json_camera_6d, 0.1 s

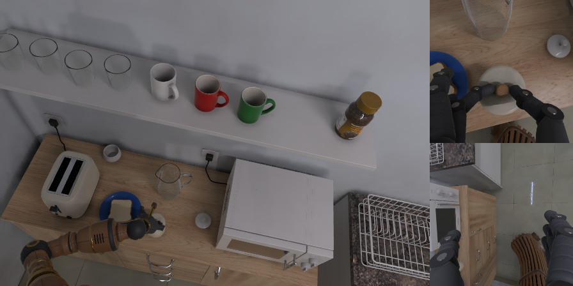R 209 776 812, 22 27 94, -13 96 -25, 126, tips 0 -75 145, 23 74 147, 0 74 147, -23 74 147. L -268 345 1448, 11 10 99, 89 44 -14, 22, tips 0 22 144, 23 -79 145, 0 -18 146, -23 -79 145. Camera 1574, 12 -50 -86
{"right": {"position": [0.209, 0.776, 0.812], "rotation": [0.967, 0.069, -0.245, -0.133, 0.959, -0.251], "gripper": 0.126, "thumb": [0.000, -0.075, 0.145], "index": [0.023, 0.074, 0.147], "middle": [0.000, 0.074, 0.147], "ring": [-0.023, 0.074, 0.147]}, "left": {"position": [-0.268, 0.345, 1.448], "rotation": [0.449, -0.893, 0.038, 0.887, 0.440, -0.140], "gripper": 0.022, "thumb": [0.000, 0.022, 0.144], "index": [0.023, -0.079, 0.145], "middle": [0.000, -0.018, 0.146], "ring": [-0.023, -0.079, 0.145]}}

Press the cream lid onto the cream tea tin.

{"right": {"position": [0.209, 0.776, 0.813], "rotation": [0.967, 0.069, -0.245, -0.133, 0.959, -0.251], "gripper": 0.126, "thumb": [0.000, -0.075, 0.145], "index": [0.023, 0.074, 0.147], "middle": [0.000, 0.074, 0.147], "ring": [-0.023, 0.074, 0.147]}, "left": {"position": [-0.268, 0.344, 1.445], "rotation": [0.452, -0.891, 0.040, 0.886, 0.443, -0.135], "gripper": 0.052, "thumb": [0.000, 0.036, 0.144], "index": [0.023, -0.094, 0.137], "middle": [0.000, -0.034, 0.146], "ring": [-0.023, -0.094, 0.137]}}
